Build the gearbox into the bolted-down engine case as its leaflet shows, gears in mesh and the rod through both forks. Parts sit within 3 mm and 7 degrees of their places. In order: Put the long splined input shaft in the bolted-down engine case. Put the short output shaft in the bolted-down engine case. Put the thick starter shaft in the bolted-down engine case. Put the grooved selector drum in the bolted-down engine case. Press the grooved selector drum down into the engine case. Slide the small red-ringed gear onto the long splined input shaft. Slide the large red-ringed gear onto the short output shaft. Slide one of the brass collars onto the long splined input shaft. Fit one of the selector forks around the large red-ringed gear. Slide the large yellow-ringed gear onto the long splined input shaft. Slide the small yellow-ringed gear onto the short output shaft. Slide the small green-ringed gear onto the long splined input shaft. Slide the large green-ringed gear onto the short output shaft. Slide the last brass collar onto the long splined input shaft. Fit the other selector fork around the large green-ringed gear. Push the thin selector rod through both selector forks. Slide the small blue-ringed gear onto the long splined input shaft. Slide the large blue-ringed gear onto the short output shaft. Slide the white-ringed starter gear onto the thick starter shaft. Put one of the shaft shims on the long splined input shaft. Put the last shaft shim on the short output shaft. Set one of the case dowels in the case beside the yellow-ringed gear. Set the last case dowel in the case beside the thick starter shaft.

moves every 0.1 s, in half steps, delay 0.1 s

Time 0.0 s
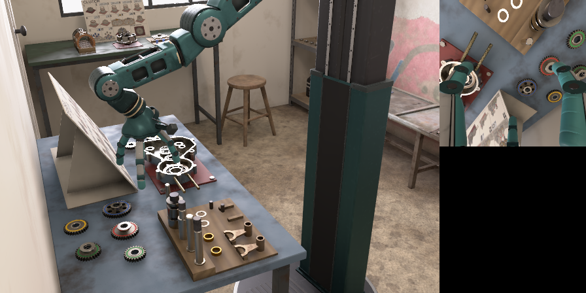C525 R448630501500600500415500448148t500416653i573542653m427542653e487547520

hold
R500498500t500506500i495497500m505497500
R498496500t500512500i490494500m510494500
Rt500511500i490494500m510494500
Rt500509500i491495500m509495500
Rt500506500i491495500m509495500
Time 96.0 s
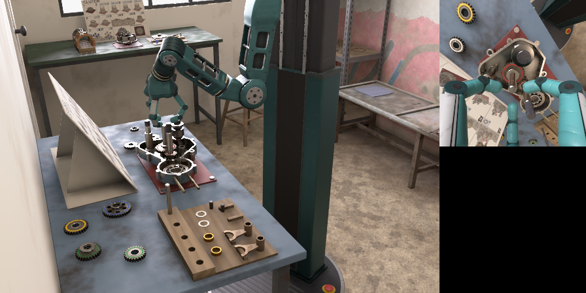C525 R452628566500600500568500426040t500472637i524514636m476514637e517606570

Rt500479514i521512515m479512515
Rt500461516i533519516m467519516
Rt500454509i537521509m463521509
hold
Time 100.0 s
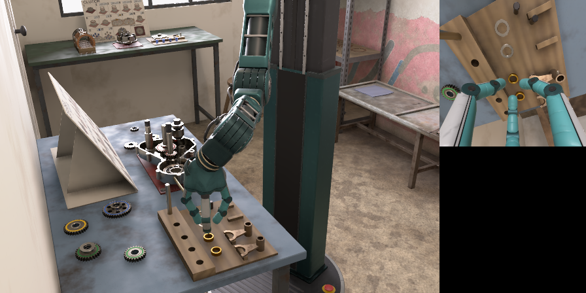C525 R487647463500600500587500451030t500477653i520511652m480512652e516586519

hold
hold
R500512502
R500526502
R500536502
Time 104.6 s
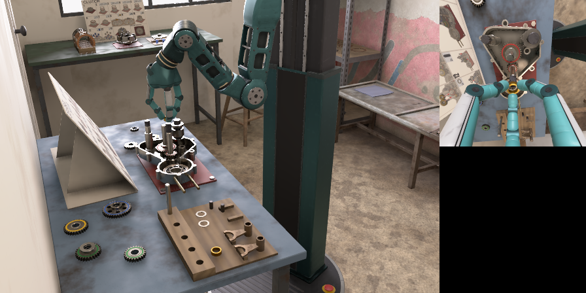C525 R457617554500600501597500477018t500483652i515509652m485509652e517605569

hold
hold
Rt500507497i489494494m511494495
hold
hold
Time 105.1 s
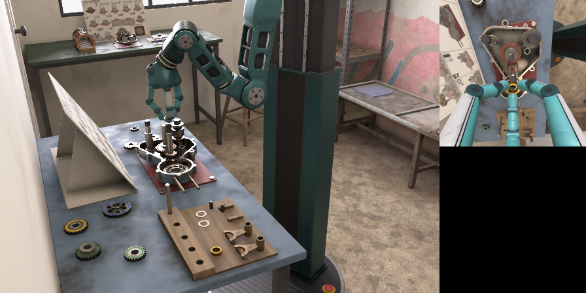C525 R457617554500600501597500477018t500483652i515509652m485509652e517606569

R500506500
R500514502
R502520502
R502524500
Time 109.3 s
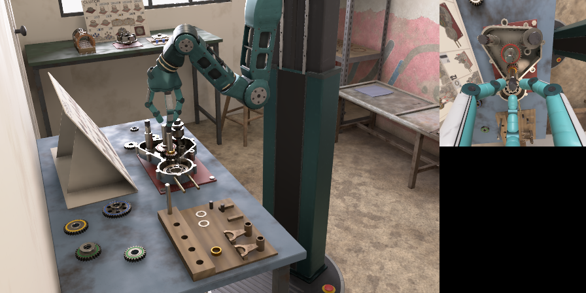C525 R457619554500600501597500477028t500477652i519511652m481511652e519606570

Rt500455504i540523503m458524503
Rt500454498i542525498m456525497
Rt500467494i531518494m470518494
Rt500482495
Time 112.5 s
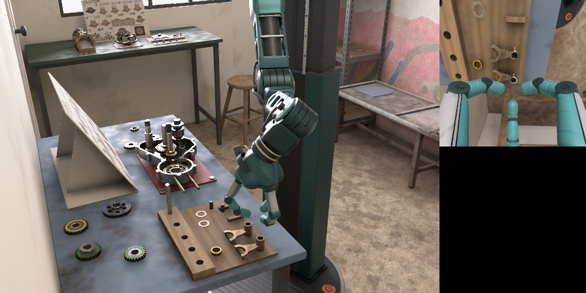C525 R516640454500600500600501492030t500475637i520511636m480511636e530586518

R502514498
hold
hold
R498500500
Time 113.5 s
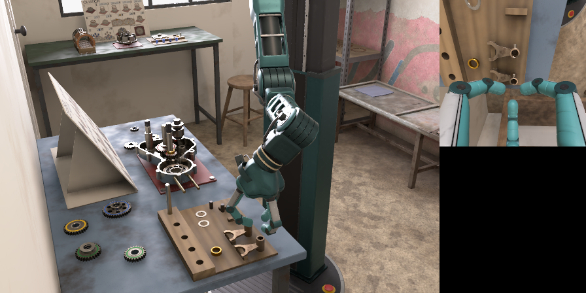C525 R516644453500600500600500492028t500477637i519511636m481511636e530586518

R500544502
R500536500
R500526500
R500512500
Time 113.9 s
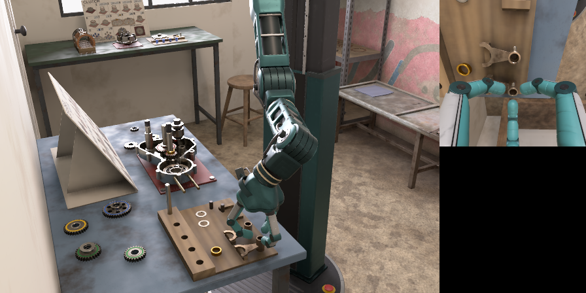C525 R517653454500600501600500492028t500477637i519511636m481511636e530585517

R500504500
hold
hold
Rt500505500i496498500m504498500
hold
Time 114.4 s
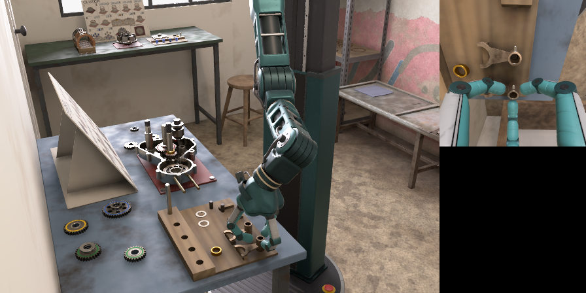C525 R517654454500600500600500492028t500478637i519511636m481511636e530585517

Rt500504500i496498500m504497500
Rt500504500i496498500m504497500
Rt500504500i496498500m504497500
Rt500504500i500500501m500500499
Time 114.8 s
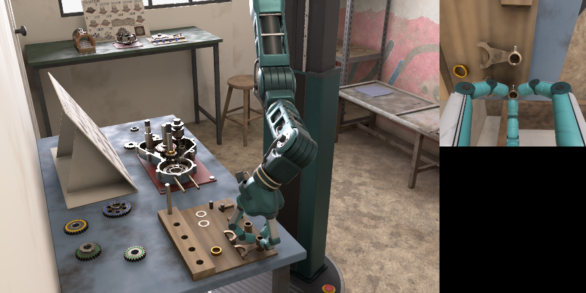C525 R517654454500600500600500492017t500484637i515509637m486508637e530585517

Rt500500499i498499498m503498498
Rt500503497i494496495m507496495
Rt500506495i490494493m511494493
Ri490494493m511494493
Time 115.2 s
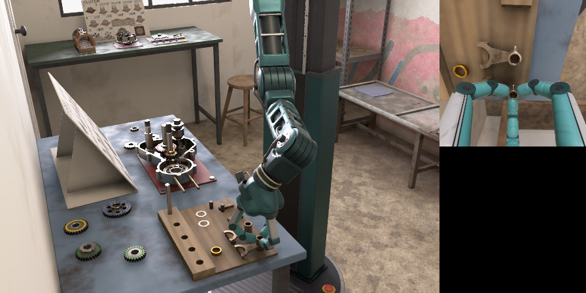C525 R517654454500600500600500492015t500485636i514508636m487508636e530585517

R500492500
R500478500
R499458506
R501438518
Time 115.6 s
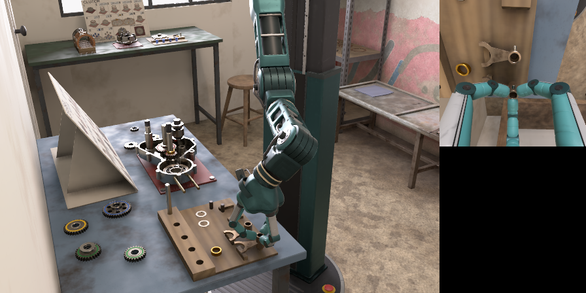C525 R517652454500600500600500492014t500485636i514508636m487507636e530585517

R504436542
R507450570500498500500
R507472580500496500500
R506490574502496500500
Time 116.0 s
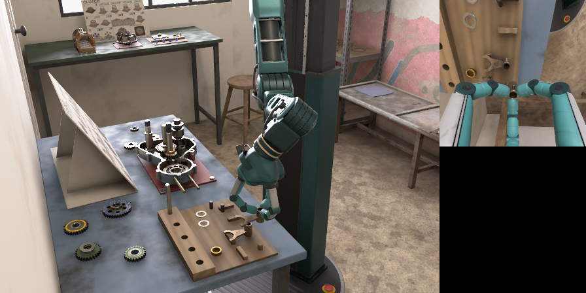C525 R517641461500600500600500493014t500485636i514508636m487507636e531592526

R504504552
R504514530502504500500
R502514512
hold
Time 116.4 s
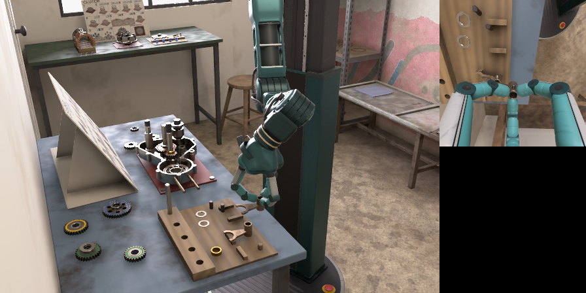C525 R518641473500600500600500493014t500485636i514508636m487507636e530597536

hold
R500500500500502500500
hold
hold
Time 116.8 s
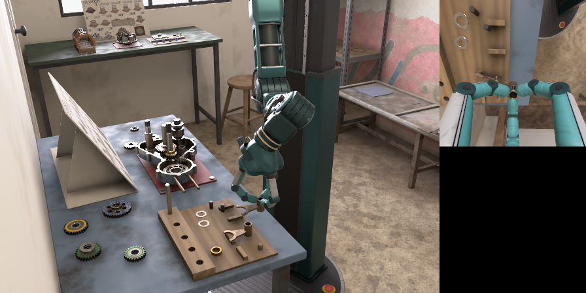C525 R518642473500600500600500492014t500485636i514508636m487507636e530598536

B498500495
B491500482
R498498502 B484500466
B482501460
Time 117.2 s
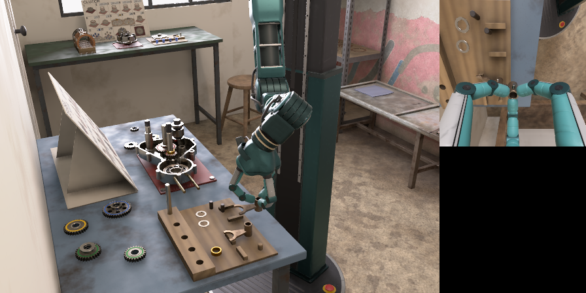C525 R516642475500600501599500489014t500485636i514508636m487507636e531598537

B486500468
hold
hold
hold
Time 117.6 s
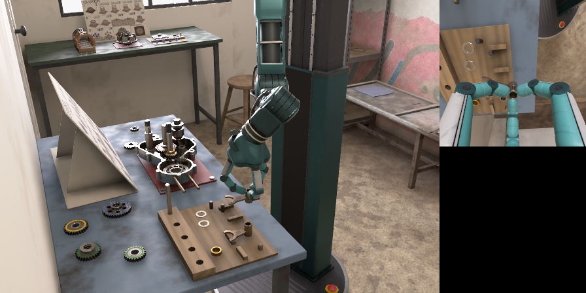C525 R512641482500600500598500481014t500485636i514508636m487507636e530598542

R499502496
hold
hold
hold
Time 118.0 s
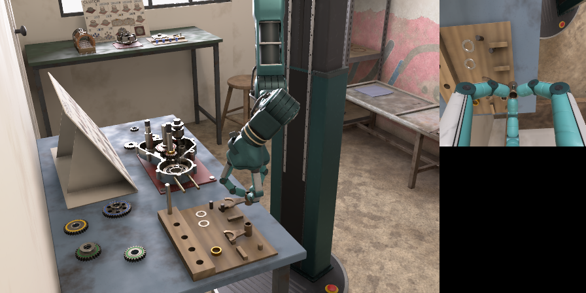C525 R512642481500600500598500482014t500485636i514508636m487507636e530598542

hold
hold
hold
R500488502500492500500
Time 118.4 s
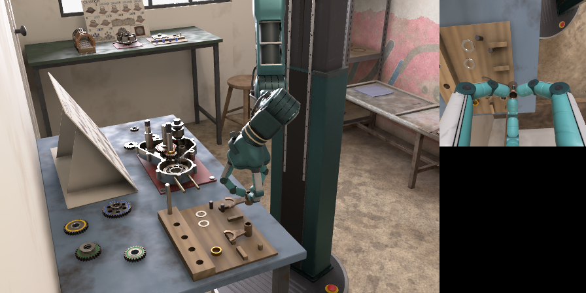C525 R512642481500600500598500482014t500485636i514508636m487507636e530598542

R499476506500484500500
R497468515500476500500
R491468526500472500500
R483466548500472500500
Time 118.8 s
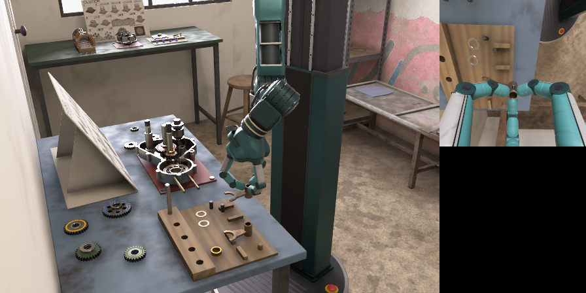C525 R512637483500600500600500494014t500485636i514508636m487507636e530598544

R475468574500476500500
R471476593500486500500
R468486602
R465494606500502500500
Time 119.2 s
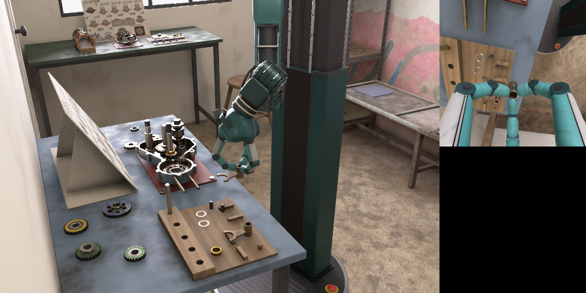C525 R506631498500600500600500508014t500485636i514508636m487507636e529603556

R465498606500508502500
R467500604502516502500
R467500604502522500500
R465500604500524500500
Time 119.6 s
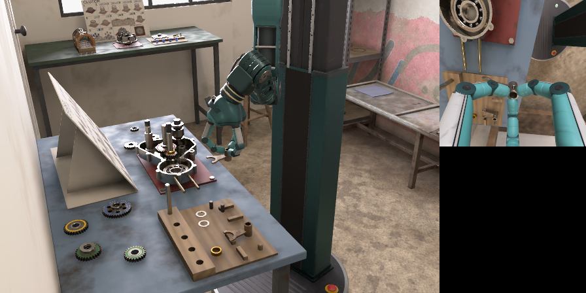C525 R499631520500600500600500501014t500485636i514508636m487507636e530606574

R465500602500524502500
R467500592502528502500
R468500579502534500500
R466500569502536500500
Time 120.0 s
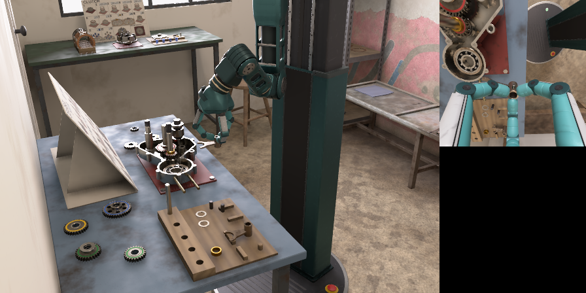C525 R493631538500600499599500485014t500485636i514508636m487507636e535606588

R462502566502536502500
R448500571502532502500
R435500574500526502500
R427504567500522502500
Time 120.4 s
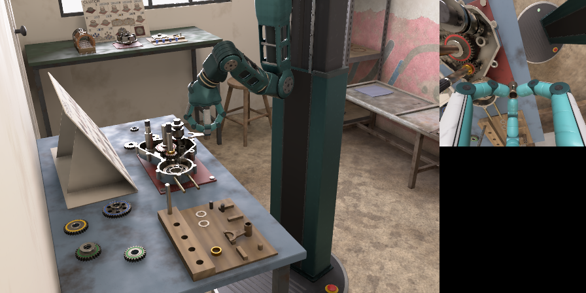C525 R483631555501600499591499459014t500485636i514508636m487507636e539605589

R429512552502518502500
R449526530502512502500
R470538514502506502500
R489540504
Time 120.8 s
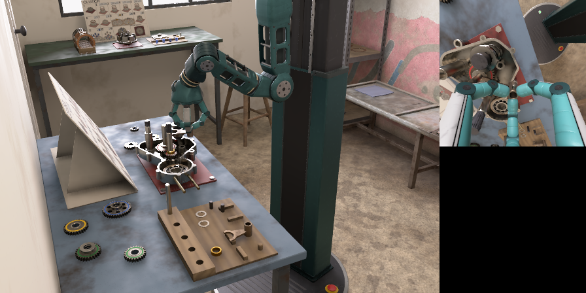C525 R471634564501600499586499449014t500485636i514508636m487507636e538606583

R496534503500502502500t500505497i490494493m510495493
R500522500
R500512500
hold
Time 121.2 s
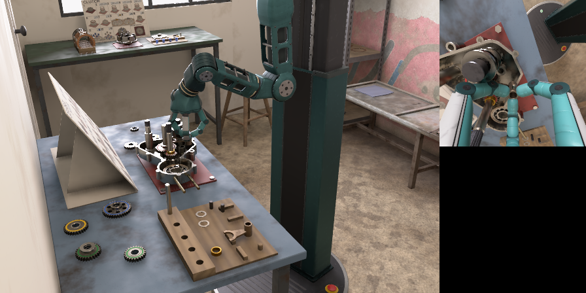C525 R470640565500600500585500448014t500485636i514508636m487507636e540606584

R500502500
hold
hold
hold
R498504500500508498500
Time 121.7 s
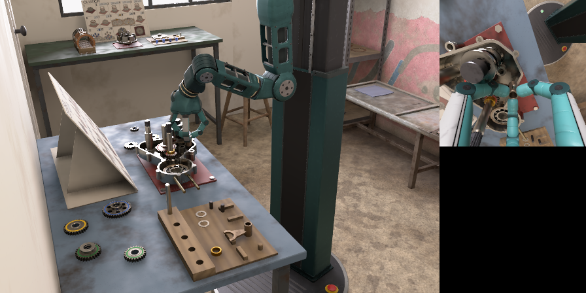C525 R470641565500600500586500448014t500485636i514508636m487507636e540606585

R496508503499512494500
R497514505500508492500
R497516505501500494500
R496514503499496496500
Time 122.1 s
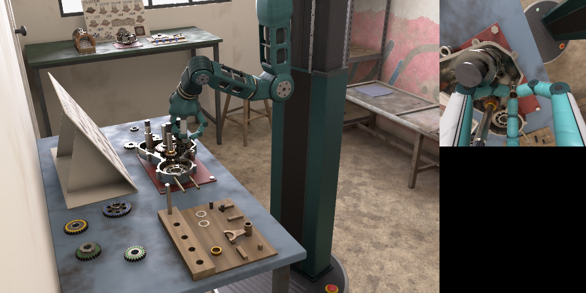C525 R470643565503600500583497444014t500485636i514508636m487507636e538606583

R498512502i490493493m510496493
Ri490493492m510496493
R498504500500500500500m510496493
R492500501m510496493
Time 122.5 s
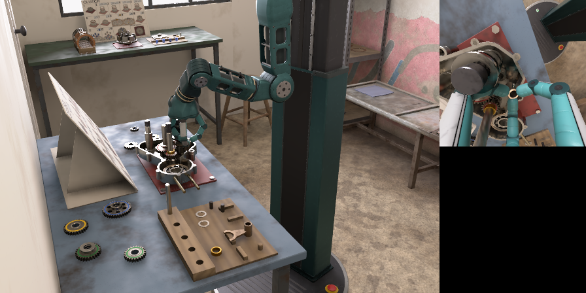C525 R469645566505600500584496446014t500485636i514508636m487507636e538606583

R486500503500498500500m510496493
R484500501m510496493
R482500501i490493492m510496493
R482498501500498500500i490493492m510496493
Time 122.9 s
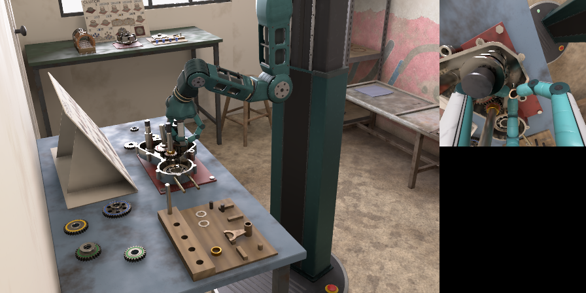C525 R468645566505600500584496447014t500485636i514508636m487507636e537606582

R484496503500494500500i490493492m510496493
R491498506500484502500i490493492m510496493
R494498509498472502500i489493491m510496493
R492498514498464502500i489493491m510496493
